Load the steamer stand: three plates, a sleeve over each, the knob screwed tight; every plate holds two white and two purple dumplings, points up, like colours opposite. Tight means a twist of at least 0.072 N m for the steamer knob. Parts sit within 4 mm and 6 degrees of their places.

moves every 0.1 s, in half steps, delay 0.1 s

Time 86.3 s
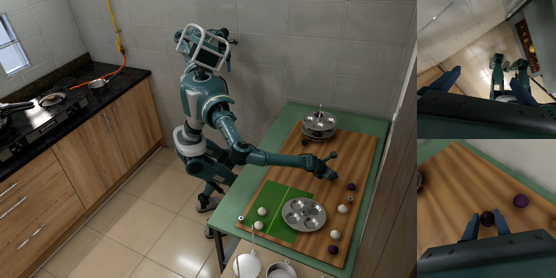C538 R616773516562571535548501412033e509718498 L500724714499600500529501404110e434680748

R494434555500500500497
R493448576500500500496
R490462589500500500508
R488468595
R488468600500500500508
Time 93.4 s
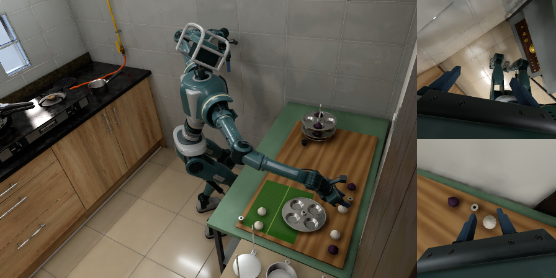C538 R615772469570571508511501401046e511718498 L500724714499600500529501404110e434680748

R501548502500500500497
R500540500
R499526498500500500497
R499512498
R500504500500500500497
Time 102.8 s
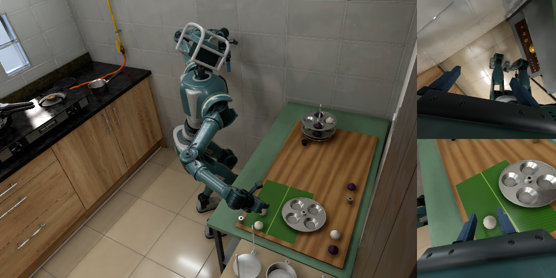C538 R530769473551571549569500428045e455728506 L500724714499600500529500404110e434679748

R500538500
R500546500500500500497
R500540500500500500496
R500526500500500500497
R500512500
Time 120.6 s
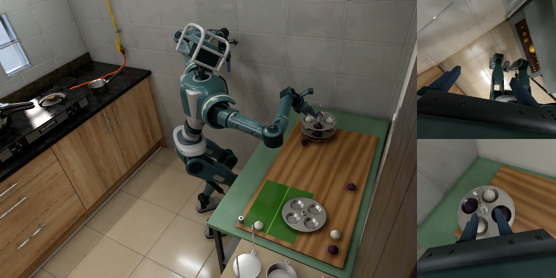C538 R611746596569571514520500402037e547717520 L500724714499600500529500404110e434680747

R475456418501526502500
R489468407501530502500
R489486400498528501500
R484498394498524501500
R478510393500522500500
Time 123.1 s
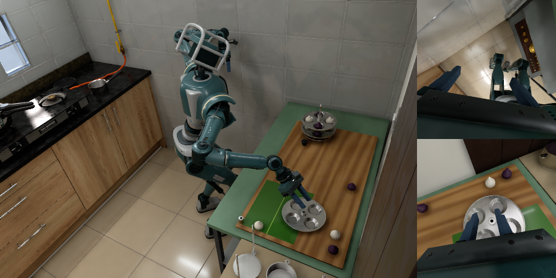C538 R573768463554571455436500423037e470715498 L500724714499600500529500404110e434680748

hold
hold
hold
hold
R500514500
R500530500
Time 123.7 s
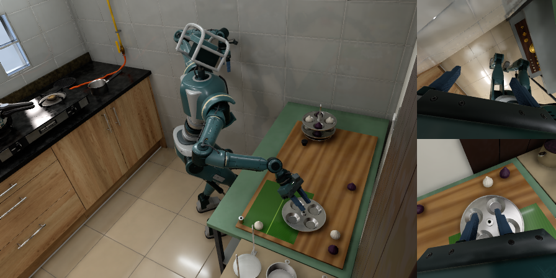C538 R573769463554571455436500423037e470716498 L500724714499600500529500404110e434679748

R501542502
R500546500
R500536500
R500522500
R500510500
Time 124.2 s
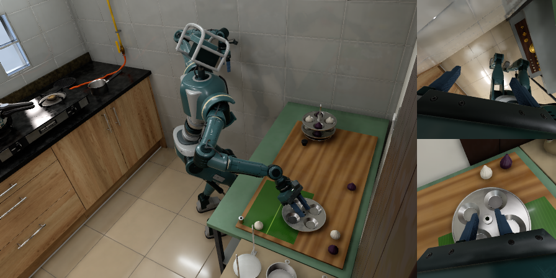C538 R573779463554571455436500423037e472718498 L500724714499600500529500404110e434679748

hold
hold
R500500500500500500463
hold
hold
hold
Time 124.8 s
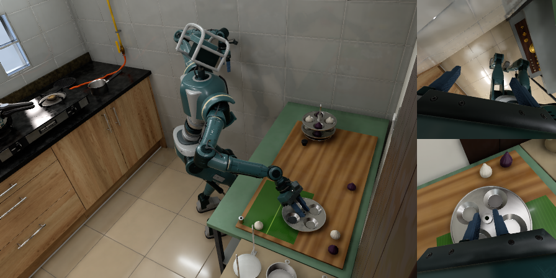C538 R573780463554571455436500423022e472718498 L500724714499600500529500404110e434679748

hold
hold
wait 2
R500490500
R501476504500498500500
R504456512500496500500
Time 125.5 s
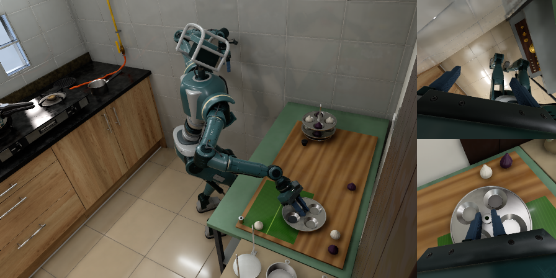C538 R573778463554571455436500423021e472717498 L500724714499600500529501404110e434679748

R507440522500494500500e490492500
R515436539500490500500
R521438557500486500500
R528446572500482500500
R532454581500478500500
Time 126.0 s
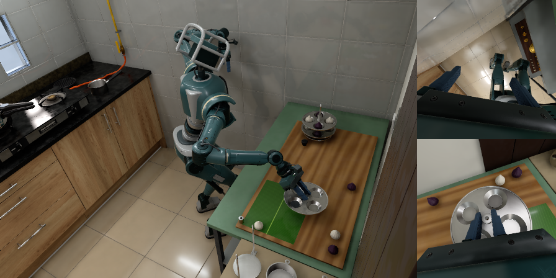C538 R578761476559571462445500416021e470714498 L500724714499600500529501404110e434680747

R532462584500478500500
R530466585500478500500
R531466587502478499500e524504495
R531466587502478499500e531508494
R533464586500478500500e541504494
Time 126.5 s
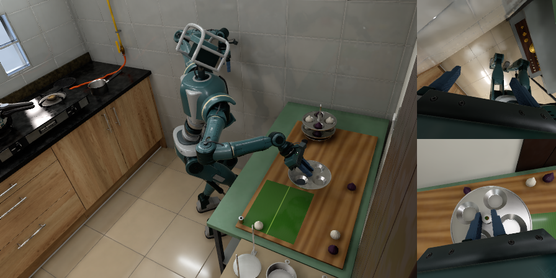C538 R586751500566571475464501407021e477714497 L500724714499600500529501404110e434680747

R531464587500478500500e546502495
R531464587500478500500
R531464587502478499500
R531466587500478500500
R531466587500478500500
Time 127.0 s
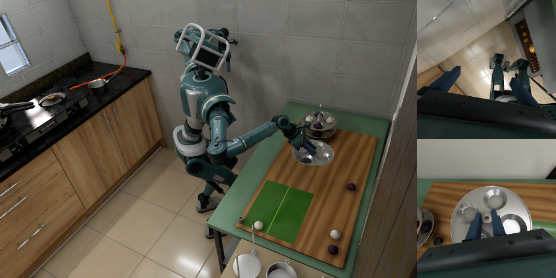C538 R595741524569572490485500401021e491714496 L500724714499600500529501404110e434680747

R530466585500478500500
R530464585500478497500
R531464587502478499500
R531464587500478500500
R531466587500478500500
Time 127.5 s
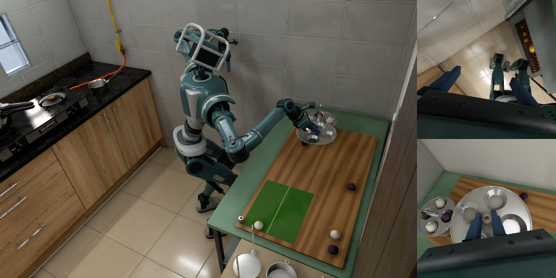C538 R604732549570571505506501400021e511714498 L500724714499600500529501404110e434680747

R532468584500478500500
R531472577500480500500
R530478565502484499500
R524490545500488497500
R517498525
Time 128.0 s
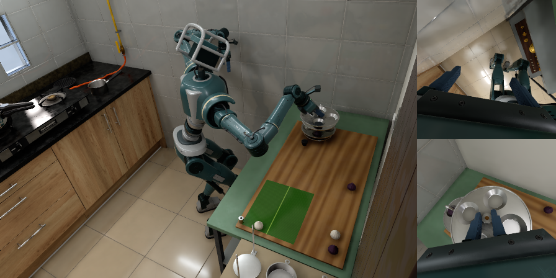C538 R612726568568571517523501403021e529714505 L500724714499600500529501404110e434680747

R507502510500498500500
hold
R502500499
hold
R500500503
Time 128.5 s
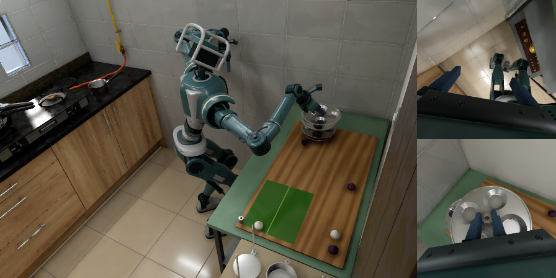C538 R613726569568571517524501403021e530714506 L500724714499600500529501404110e434680747

R501498512
R507498522
R513498543e533492523
R519500564e550492535
R523500579e559490548
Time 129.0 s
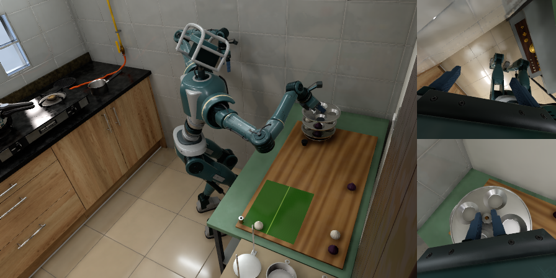C538 R615726576568571517524501403021e534713509 L500724714499600500529501404110e434679748

R523502583e560496552
R521498577e554494554
R518500567e544496547
R516500553
R513502543
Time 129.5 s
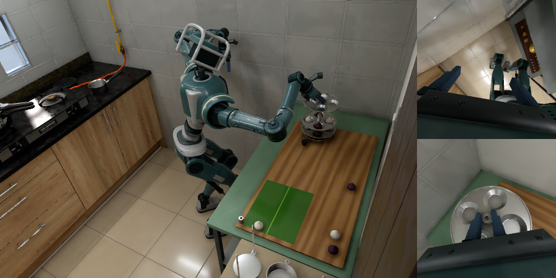C538 R622726598568571517524500403021e552711525 L500724714499600500529501404110e434679747

R506506528
R503508513
R501514504
R500520500
R500518500
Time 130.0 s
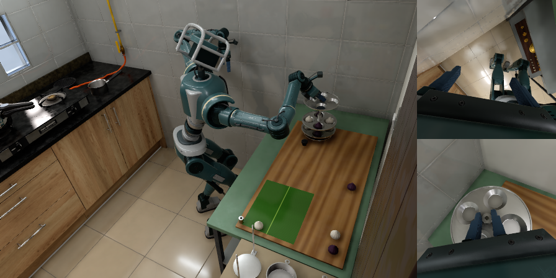C538 R623730602568571517524501403021e554713528 L500724714499600500529501404110e434680747

R500514500
hold
hold
hold
hold
R500512500
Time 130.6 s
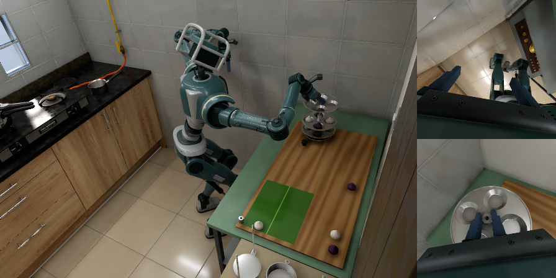C538 R623731602568571517524501403021e554713528 L500724714499600500529500404110e434680747

R500526500
R500542500
R499554498
R500548500
R500536500500502500500
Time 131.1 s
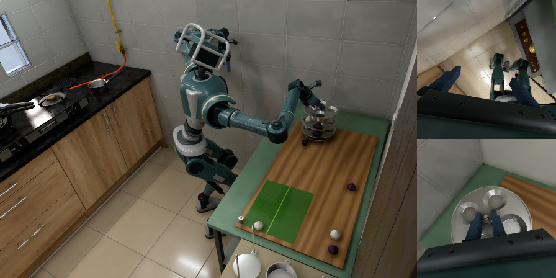C538 R623743602568571517524501403021e553718526 L500724714499600500529501404110e434680747

R500526500
R500518500
hold
R500504500500500500513
R500502500
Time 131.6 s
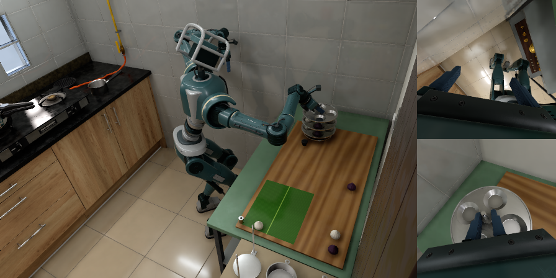C538 R623746602569571517523501403021e552719526 L500724714499600500529500404110e434680747

R500500500
hold
hold
R500498500
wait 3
R486490495
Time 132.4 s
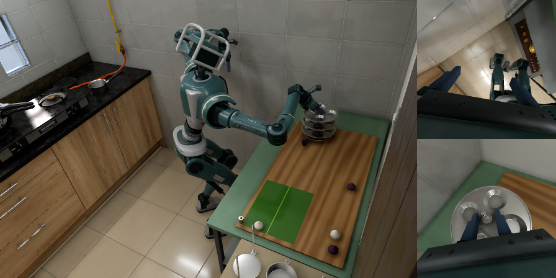C538 R623746602568571517523501403034e552719526 L500724714499600500529500404110e434680747

R470480490
R453470475500498500500
R444466457500496500511
R455474441500496500500
R475488431500496500500
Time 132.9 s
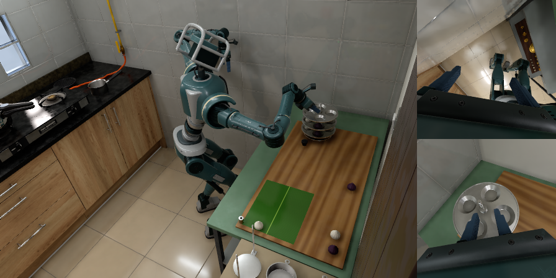C538 R613740596568571518524500403037e546717519 L500724714499600500529500404110e434680748

R497504417501494502500
R511516403501494502500
R519522397
R525524398
R527528401
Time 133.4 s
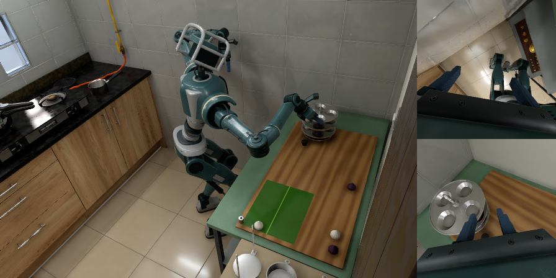C538 R613742570567571521529501404045e524716503 L500724714499600500529500404110e434680748

R527530401498502501500
R527530401498504501500
R530530401499504498500
R530532401499504498500
R528532402500504500500
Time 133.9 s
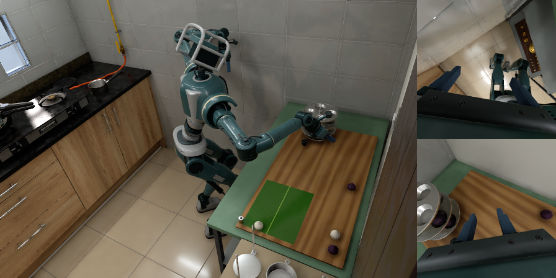C538 R620750545568571519527501404045e516715500 L500724714499600500529500404110e434680748

R528532402
R528532402500502500500
R528532402
R530534404
R528540408
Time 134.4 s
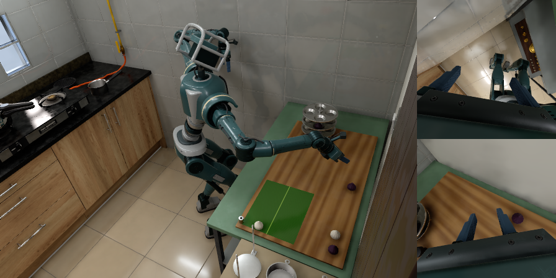C538 R629759515568571518524502403045e518716500 L500724714499600500529500404110e434680748

R525544418
R516538442
R507532470
R503518488
hold
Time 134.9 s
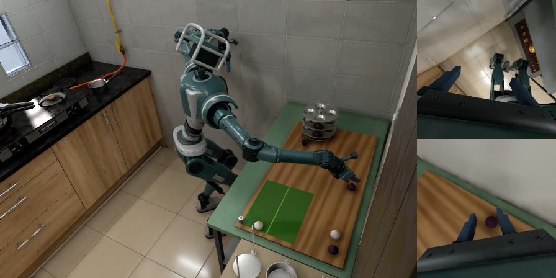C538 R634769499568571518524502403045e524719503 L500724714499600500529500404110e434680748

hold
hold
hold
R500498500500502500500
R501498502
R500500503500500500500
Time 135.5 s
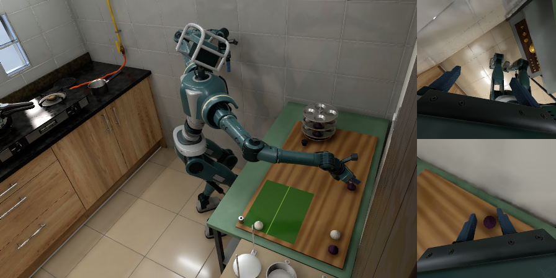C538 R634770499568571518524501403045e523719503 L500724714499600500529501404110e434680747

hold
R500500500
hold
R500502500
R500512500
R500524500
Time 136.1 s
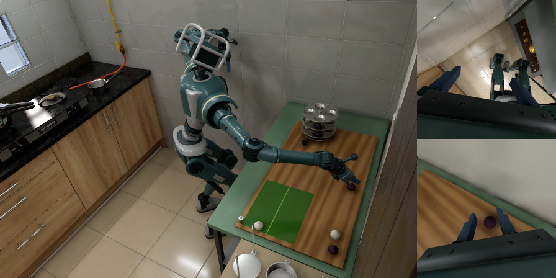C538 R634770499569571518524501403045e524719503 L500724714499600500529501404110e434680747

R502538499
R500546500500500500497
R499540498
R499526498500500500497
R500512500
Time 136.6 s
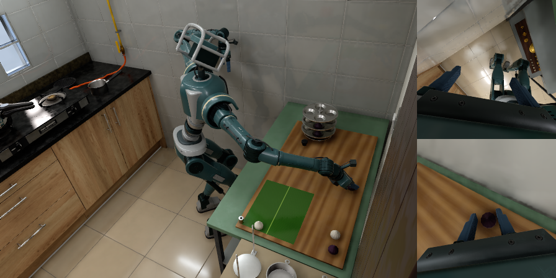C538 R634779499569571518524501403042e525722504 L500724714499600500529501404110e434680747

R501502502500500500497
R500500500
R500500500500500500497
hold
hold
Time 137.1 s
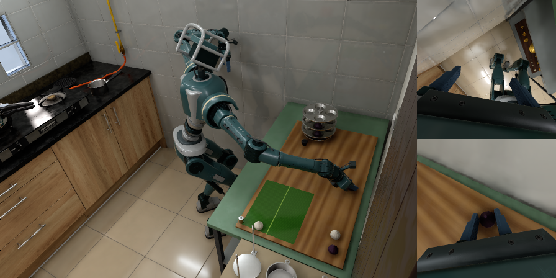C538 R634781499569571518524501403035e526722504 L500724714499600500529500404110e434680747

R500482503500500500497
R499462508
R494440528500504500500
R491428550500506500500
R486430571500508500497
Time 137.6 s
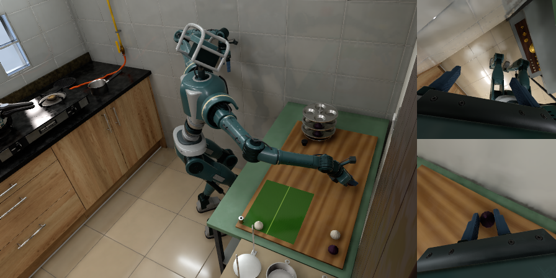C538 R633771503569571516522501402032e521718502 L500724714499600500529501404110e434680747

R483442586500510500496
R482454595500512500508
R480460596500512500508
R480462599501512502500
R480462599501510502500
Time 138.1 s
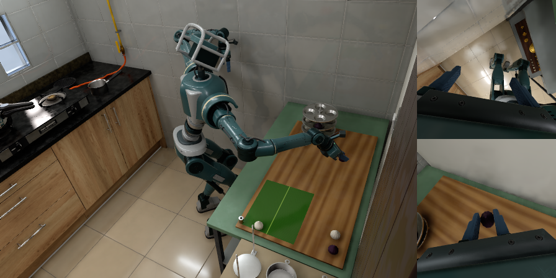C538 R629758525570571510513500401030e518716500 L500724714499600500529501404110e434680747

R479464597500510500500
R476464597500510500500
R476462597502510499500
R476462597503510500500e552504525
R474464598501510502500e560502535
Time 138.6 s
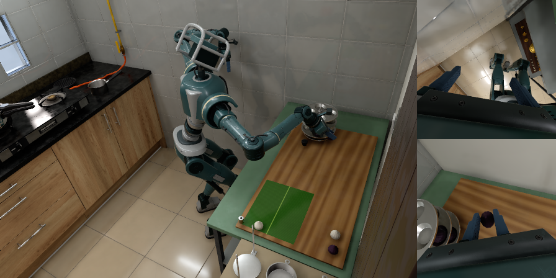C538 R621746555570571502502501400030e528718505 L500724714499600500529501404110e434680747

R474464598500508500500e566502543
R474466598500508500500
R476466599500510500500
R478468600500512500500
R484472601500514500500
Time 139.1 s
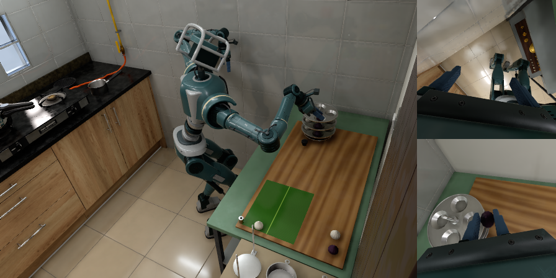C538 R615737580570571497494501400030e544718517 L500724714499600500529501404110e434680747

R491478603498516501500
R496486604498516501500e566482608
R506496599500518500500e548462602
R513504589502518499500e535454594
R518508559502512499500e519470564
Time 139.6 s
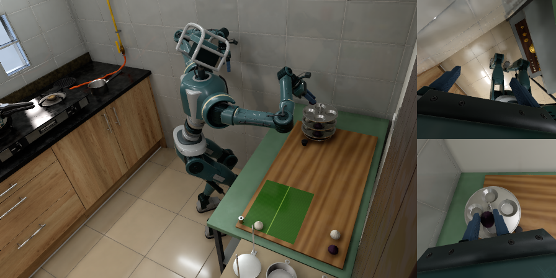C538 R614732610568571484477500403030e565711550 L500724714499600500529501404110e434680747

R518510529500506500500
R512508509
hold
hold
hold
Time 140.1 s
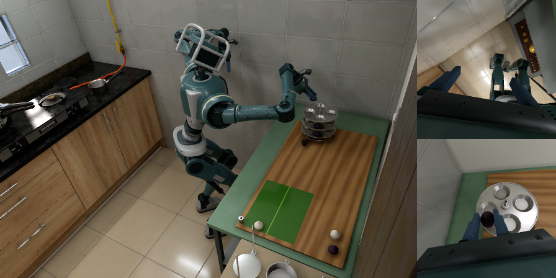C538 R617734616567571481472500404030e566710555 L500724714499600500529501404110e434680747

R516502495
R533504490
R543512487
R543522487
R527536492
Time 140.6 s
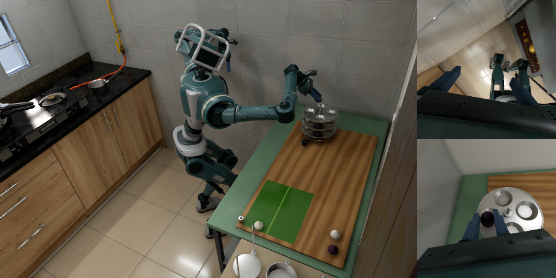C538 R625737614567571481472500404030e566711554 L500724714499600500529501404110e434680747

R509546495
R502542499
R500532500
R498516501
R498504501500500500512
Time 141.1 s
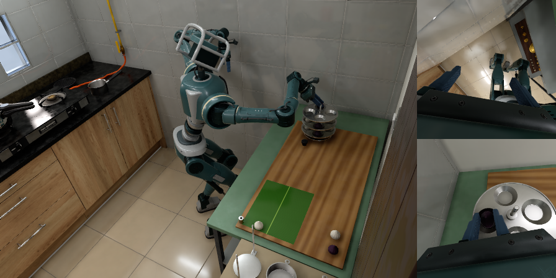C538 R626746613567571481472500404030e566715553 L500724714499600500529500404110e434680747

hold
R500498500
hold
hold
hold
R496484501
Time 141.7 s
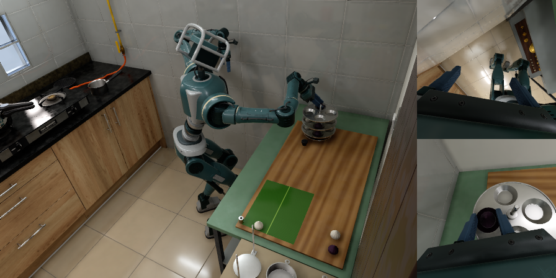C538 R626746614567571481472500404042e566715553 L500724714499600500529500404110e434680747

R488464501
R481436502
R475416497500500500504
R470414488
R469424476e489454479
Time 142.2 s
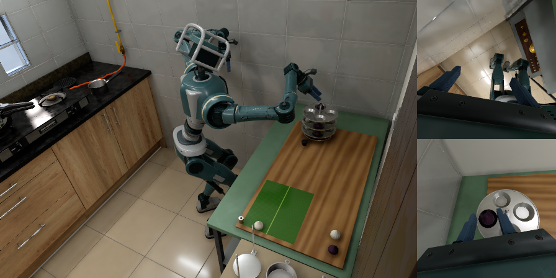C538 R621730613568571481473500404046e565710553 L500724714499600500529500404110e434680747

R472452464e482454463
R478482451500502500500
R484514434
R487536417501502502500
R485540405501506502500
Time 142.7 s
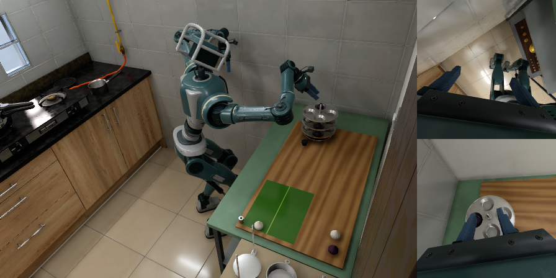C538 R615726597567571480472500404046e559705537 L500724714499600500529500404110e434680748

R486534403500508500500
R486530400500508500500
R486528397498508501500
R485526395498510501500
R484524397500512500500
